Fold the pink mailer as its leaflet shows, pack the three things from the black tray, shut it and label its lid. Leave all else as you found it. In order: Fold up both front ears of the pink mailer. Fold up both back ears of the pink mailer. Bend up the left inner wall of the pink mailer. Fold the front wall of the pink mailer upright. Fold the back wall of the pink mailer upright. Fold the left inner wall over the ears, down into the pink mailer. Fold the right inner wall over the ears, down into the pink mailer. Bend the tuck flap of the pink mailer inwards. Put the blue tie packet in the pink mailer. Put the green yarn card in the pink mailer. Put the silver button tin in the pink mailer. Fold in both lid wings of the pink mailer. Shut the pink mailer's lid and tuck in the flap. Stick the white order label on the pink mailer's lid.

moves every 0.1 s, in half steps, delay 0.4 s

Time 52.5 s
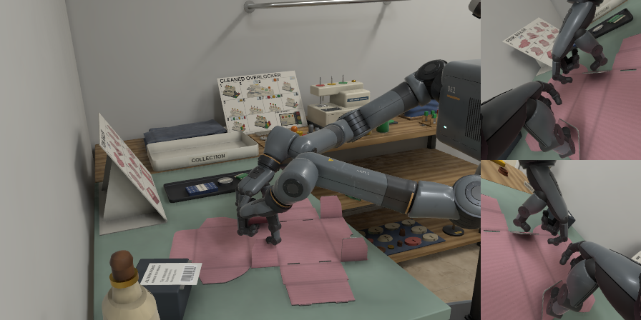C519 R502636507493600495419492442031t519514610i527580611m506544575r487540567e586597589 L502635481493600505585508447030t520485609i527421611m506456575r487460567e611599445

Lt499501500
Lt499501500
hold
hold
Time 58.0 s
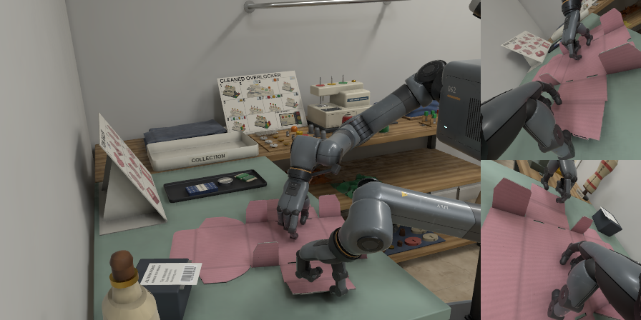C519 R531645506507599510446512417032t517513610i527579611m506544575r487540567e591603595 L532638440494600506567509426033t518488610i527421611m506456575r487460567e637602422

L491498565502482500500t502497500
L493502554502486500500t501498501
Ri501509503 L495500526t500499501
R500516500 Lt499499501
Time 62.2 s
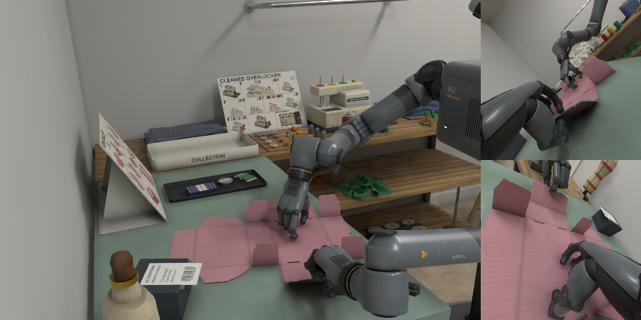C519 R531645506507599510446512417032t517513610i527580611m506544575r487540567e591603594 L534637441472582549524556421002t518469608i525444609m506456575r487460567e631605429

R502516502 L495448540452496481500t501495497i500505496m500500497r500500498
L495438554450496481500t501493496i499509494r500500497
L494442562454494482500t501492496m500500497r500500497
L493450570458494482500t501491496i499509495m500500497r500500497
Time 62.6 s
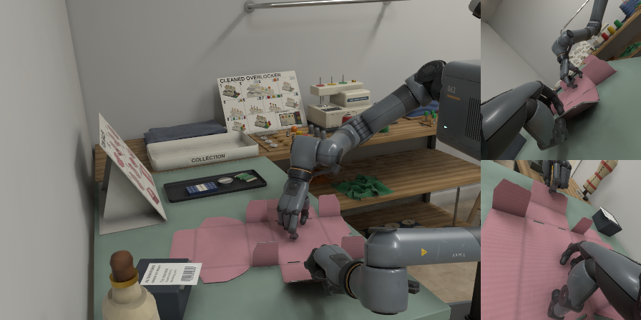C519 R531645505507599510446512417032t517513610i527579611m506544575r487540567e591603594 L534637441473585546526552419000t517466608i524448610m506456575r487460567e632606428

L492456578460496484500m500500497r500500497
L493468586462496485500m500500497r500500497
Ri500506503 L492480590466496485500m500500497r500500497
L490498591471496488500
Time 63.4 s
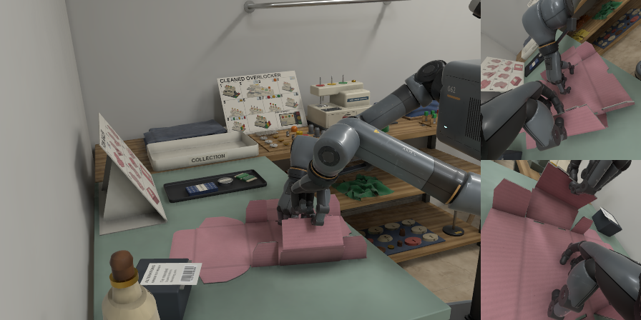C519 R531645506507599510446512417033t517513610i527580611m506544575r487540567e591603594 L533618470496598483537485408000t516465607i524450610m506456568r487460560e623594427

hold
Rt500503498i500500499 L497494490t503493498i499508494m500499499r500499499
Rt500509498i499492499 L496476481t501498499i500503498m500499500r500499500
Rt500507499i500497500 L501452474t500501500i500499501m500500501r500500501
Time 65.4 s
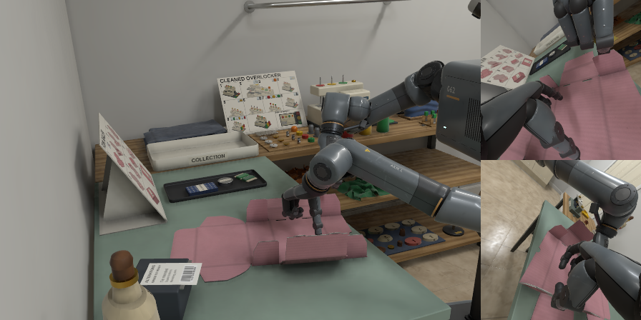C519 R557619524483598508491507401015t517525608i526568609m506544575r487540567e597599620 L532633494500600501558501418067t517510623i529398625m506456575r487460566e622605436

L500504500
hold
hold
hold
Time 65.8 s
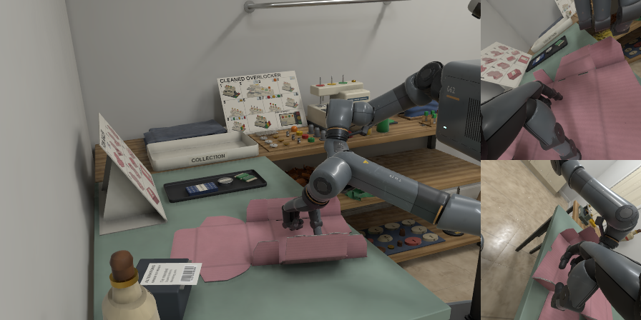C519 R560625527479598506500506400015t517525608i526568609m506544575r487540567e603601626 L532640494500600501558501418069t517513622i529399625m506456575r487460566e624607436

hold
L502498502
L502496502
L502498500
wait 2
R497524506t500502500i500498500 L501502504
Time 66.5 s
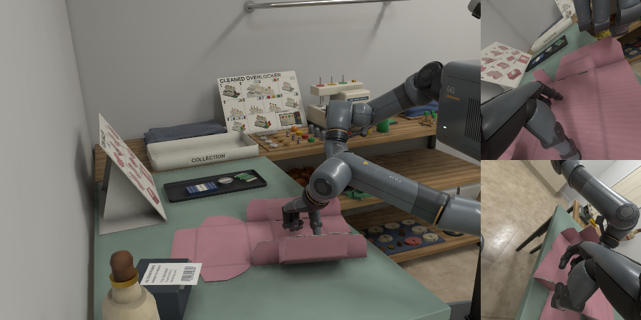C519 R560625527479598506500506400015t517525608i526568609m506544575r487540567e603601626 L532640494500600501558501418069t517513622i529399625m506456575r487460566e624608437

R493546509500500498500t500505500i499495500 L505504509
R491548509 L505504509
R491538505i499495500 L502504502
R494524501t500502500i499495500 L500506500
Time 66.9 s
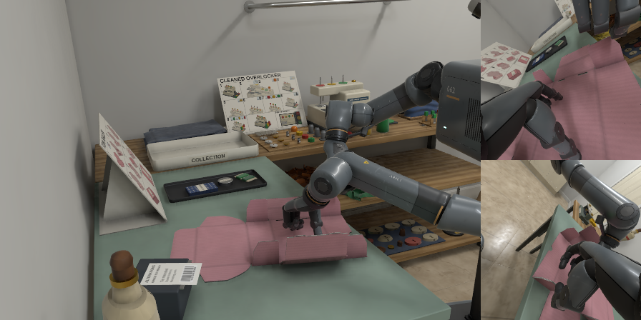C519 R560626527479598506500506400015t517525608i526568609m506544575r487540567e603601626 L532640494500600501558501418069t517513622i529399625m506456575r487460566e624608436

R498510500i499495500 L500508498
R500504500t500502500i499495500 L500508500
Rt500503500i499495500 L500510500
Rt500504500i499495500 L500514500i501495498
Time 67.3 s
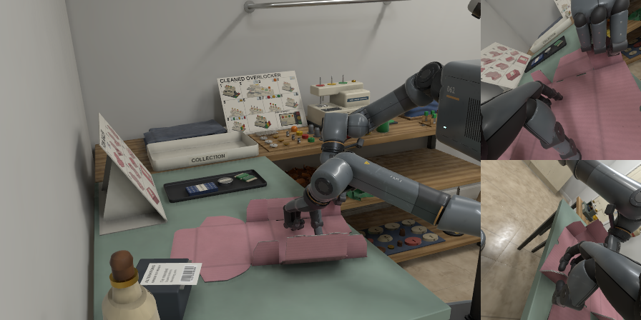C519 R558635528480598506500506400007t517529608i525562609m506544575r487540567e606603626 L533641495499600501558501418069t517513622i529399625m506456575r487460566e625608437

Rt500504500i499495500 L500518498i501494498
R498502500t500504500 L500522498
R496502499t500500499i500499499 L500524498i501494498
R488494498501500496500t501507496i499493495m500500499r500500499 L500524500i501494498
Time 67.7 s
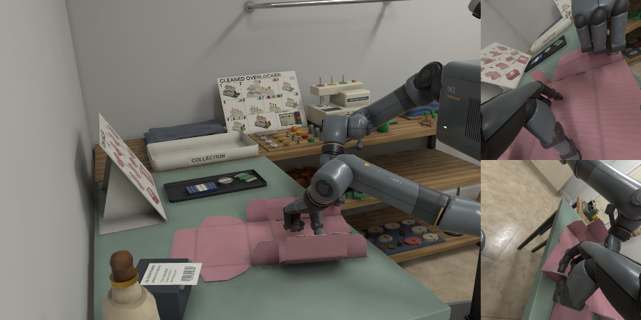C519 R558636528480598506500506400001t517532608i525555609m506544575r487540567e606604626 L532642495499600501558502418070t517513622i529398625m506456575r487460566e625608437

R478486497501500494500t502514492i499487491m500500497r500500497
R466484495501500492500t503518490i499483488 Lt500498501
R458488494501500490500m500500497r500500497
R456496494502500488500t504518490i499483487m500500497r500500497
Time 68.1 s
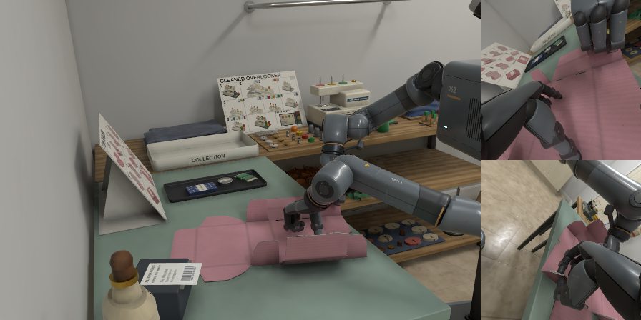C519 R558636528480598506500506400000t517534608i524553609m506544575r487540567e606604626 L532642495499600501558502418071t517514622i529396624m506456575r487460566e625609437

R454504494502500488500m500500497r500500497
R452508496502502488500t504519490i499484488m500500497r500500497 Li500502500
R452512496502502488500t504518490m500500497r500500497 Li500503501
R452518496502500488500 L504522497i500503501
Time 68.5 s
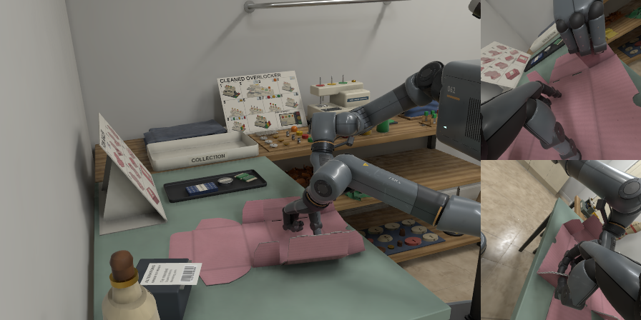C519 R552634527487599506501506400000t516536607i524550608m506545571r487541563e601602623 L532642496499600500558501418073t517513622i529391622m506456575r487460566e624608438

R452524498502500488500m500500497r500501498 Lt504500500i500503501
R454532500502500488500
R457540502502502488500 Lt506501500i500503501
R471540504m500500499r500501499
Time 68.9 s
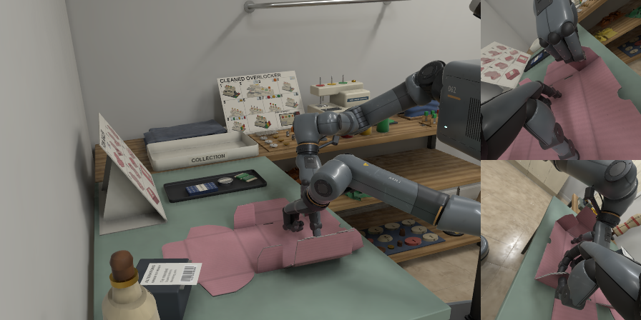C519 R544634526496600507501507400000t516537607i524550608m506545567r487541559e596600617 L532642496499600500558501418072t514512622i529392623m506456575r487460566e624608438

L501524496t507501500
R493534505502500498500 Li500503501
R495532507 Lt507500500
hold
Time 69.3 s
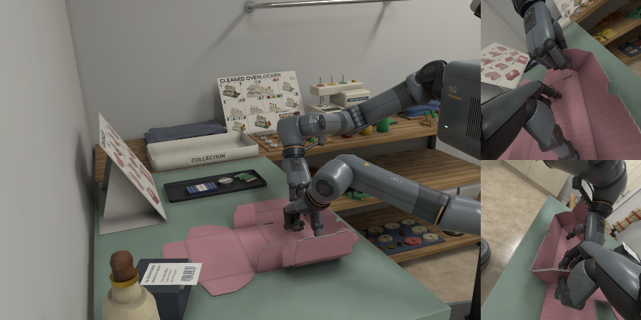C519 R537635525503600506502506400000t517536606i524550608m506546562r487542558e591598610 L532642496498600500557501418071t514512621i529394623m506456575r487460566e624608438

Lt507499500
Li500504501
Lt508498501
Lt508496501
Lt507494502i500504501
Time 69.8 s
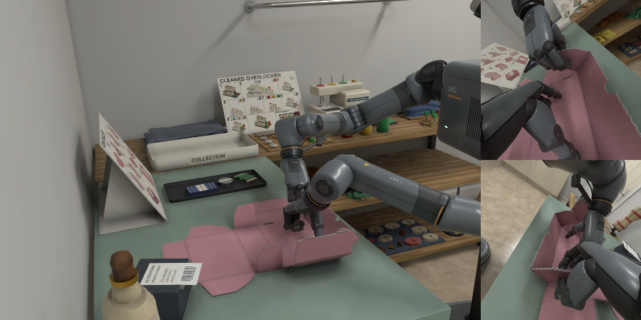C519 R536636525503600506502506400000t517536606i524550607m506546561r486542557e591597610 L532642495498600500557501418072t515513621i529394623m506456575r487460566e624608438

Lt506493502
L500524498
hold
Lt505495501i500503500
Li500502500
hold
Lt504496501i500501500
hold
Li500500499
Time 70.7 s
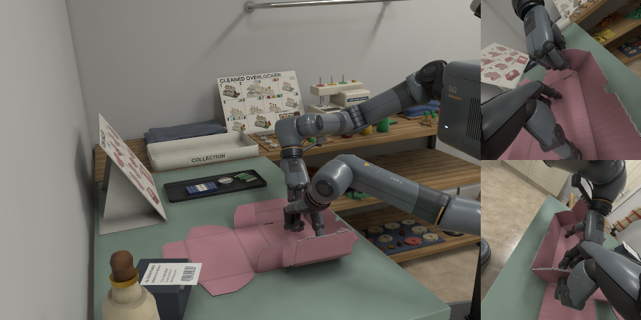C519 R536636525503600506502506400000t517536606i524550607m506546561r486542557e591598610 L533642495499600500557501418070t518512621i529395624m506456575r487460566e624608437

Li500499499
Lt503496501i500499499
Li500499499
Li500498499
hold
Lt503496501i500498498
Li500497498
hold
Lt502496501
Li500497498
hold
Li500497498
Li500497498
hold
Li500496498
hold
hold
hold
Lt502496501
hold
Li500496498
Lt501496501
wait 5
R488532502501478510500
R482532500499460520500 Li500496498
R474534501500470514500
R469534502502488500500
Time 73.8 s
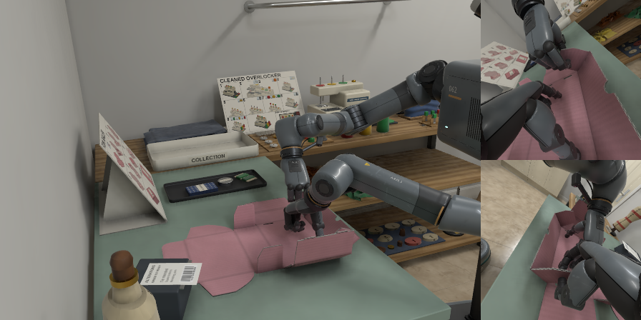C519 R536636525503600506502506400000t517536606i524550607m506546561r486542557e591598610 L533642495499600500558500418071t517512621i529393623m506456575r487460566e624608437

R469534504505498495500
R471536504505500493500 Li501496498
R473536504503500492500
R473536506503500494500
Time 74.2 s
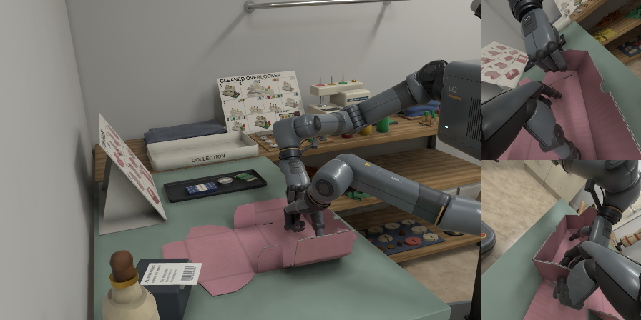C519 R534637524493600504521506402000t519536607i524550608m506546561r486542557e590597608 L533642495499600500558500418071t517512621i529393623m506456575r487460566e624608437

R475538507503498494500
R479538507503498494500
R485532508
R489528509502500500500
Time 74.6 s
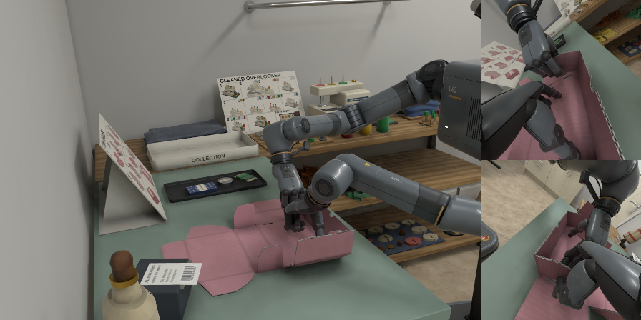C519 R530639523499600506521506402000t520536607i524550608m506546561r487542557e587595602 L533642495499600500558500418071t517511621i529393623m506456575r487460566e624608437

hold
hold
hold
hold
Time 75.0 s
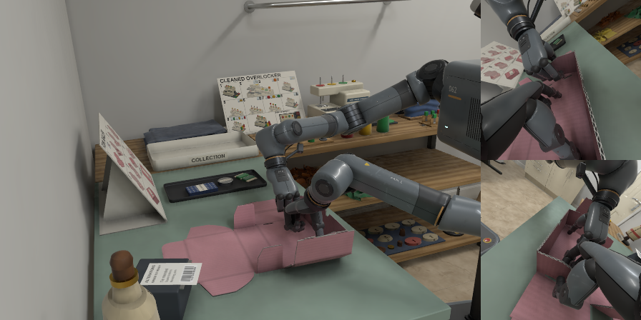C519 R528641523504600507521506403000t520536607i524551609m506546561r486542557e585593597 L533642495499600500558500418071t517511621i529393623m506456575r487460566e624608437

hold
hold
hold
hold
hold
hold
hold
hold
hold
Lt500497501
hold
hold
hold
hold
Lt501496501
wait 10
Lt500497500
hold
hold
R491534509501498506500 Lt500496501
R491542507501498510500 Li500497498
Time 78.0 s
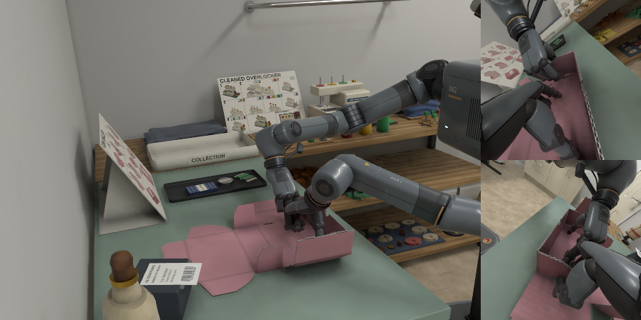C519 R528641523504600507521506402000t520536607i524551609m506546561r486542557e585593597 L533642495499600500558500418070t517511622i529393623m506456575r487460566e624608437

R491546509
R493546509502498500500
R495544509
R497540510502498500500
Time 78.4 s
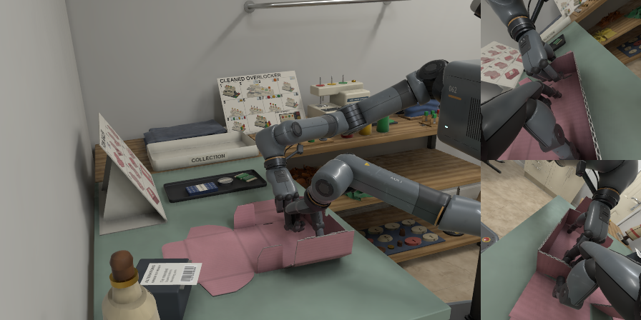C519 R527642522502600507521506402000t520536607i524551608m506546561r486542557e585594597 L533642495499600500558500418071t517512621i529392623m506456575r487460566e624608437

R498536512
hold
hold
hold
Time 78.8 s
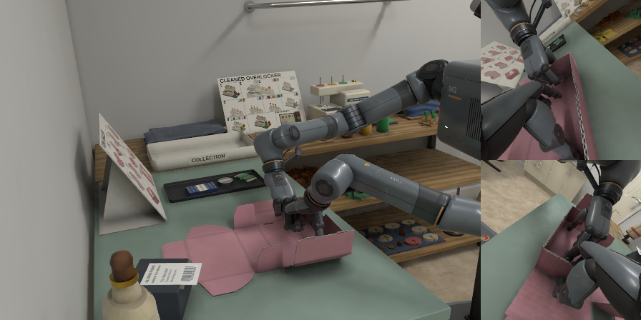C519 R526644522503600507521506402000t520536606i524551608m506546560r486542557e585594596 L533642495499600500558500418071t517512621i529393623m506456575r487460566e624608437

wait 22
L489496494502486500500
L481468491502468500500i500496498
R499530510 L483446494500454498500t500499500i500498498
L494438497499446492500t500504500i500501500
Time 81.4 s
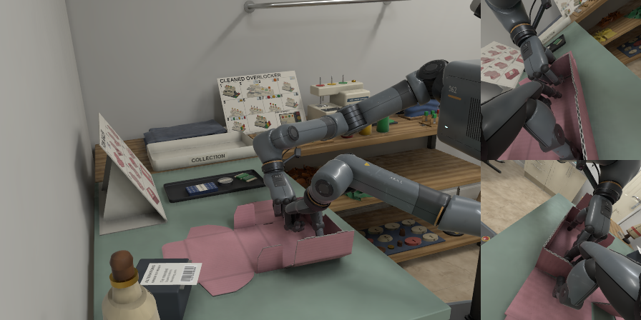C519 R526644522504600507521506402000t520536607i524551608m506546560r486542557e585593595 L533642495499600500558500418071t517512622i529393623m506456575r487460566e624608437

R501516504 L506444499498440488500
L512456500496438485500t500503500i500499500
L516466500496438485500i500498499
L518474502498440486500t500501500
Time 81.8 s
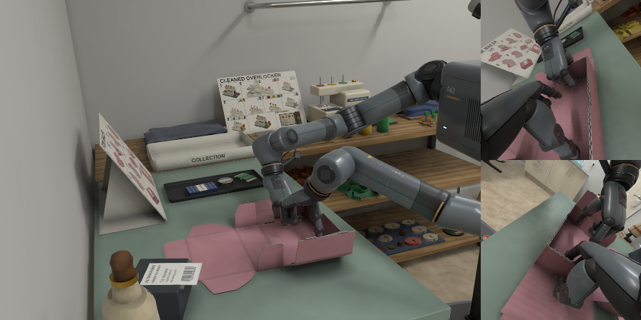C519 R525646523504600507521507402000t520537606i524550607m506546561r486542557e585594596 L530634494502600500577499436067t517508622i529394623m506456575r487460566e624608437

R501518504 L518488502498440484500
L518500502496440483500
L520510503496440485500
R501518506 L518520504496444487500
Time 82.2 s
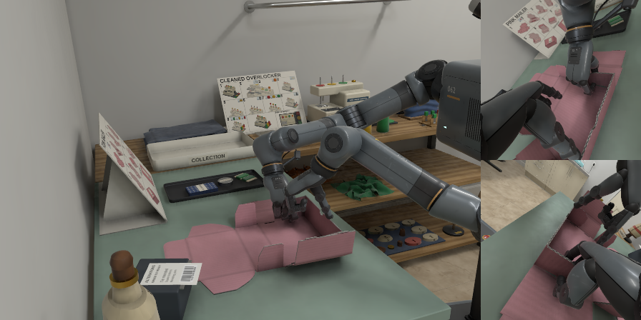C519 R526646523503600507521507403000t520537606i524550608m506546561r486542557e585594595 L534625493512599501597489477070t517512622i529395624m506456575r487460566e622608440

L510546501495462495500
L500568500495482505500
R501514506 L492566499497494508500
R501510506 L484548496
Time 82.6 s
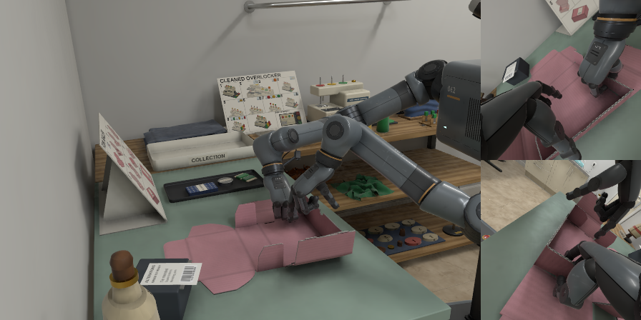C519 R526646523503600508521507403000t520537606i524550607m506546561r486542557e585594595 L539625494521598507595478521071t517513622i529395623m506456575r487460566e619609445

R501506504 L486530498500502498500
R499504504 L490522499501502492500t500498501
R499502504 L492514497504500488500
R499500504 L494516497504500488500t501497501
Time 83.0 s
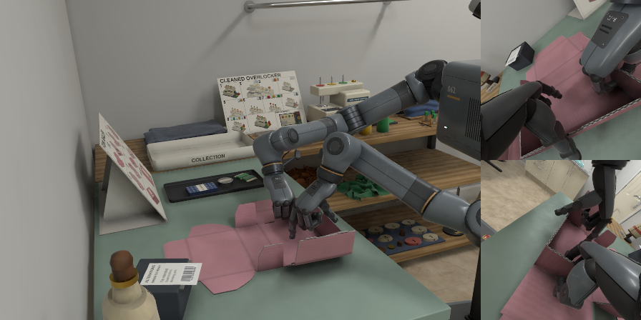C519 R526646523503600508521507403000t520537606i524550608m506546561r486542557e585594596 L539636494518598507592481535073t517515621i529395623m506456575r487460566e622614447

R498502502 L496518497503500490500t501496501
Lt501495502
R498504502
Lt501496502
